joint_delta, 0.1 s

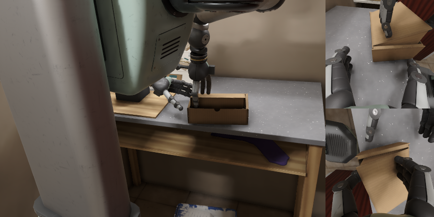R joints 79 -3 -103 67 -69 -8 146, 533 87 91, 7 7 -100, 97 23 9, 73, tips 0 -44 145, 23 42 146, 0 47 146, -23 51 146. L joints 58 47 -104 69 -6 41 138, 574 174 47, 19 -85 -48, -98 -22 -1, 126, tips 0 77 144, 23 -76 145, 0 -76 145, -23 -77 145. Torso joints 838. Base. Camera -403 -446 594, 71 54 -45, 56 -82 -9

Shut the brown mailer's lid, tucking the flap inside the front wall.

R490466504416494523510485t500510499i500494500m500491500r500492501 L503507500502495507498500t500514491i500488492m500488492r500489492 B500500500
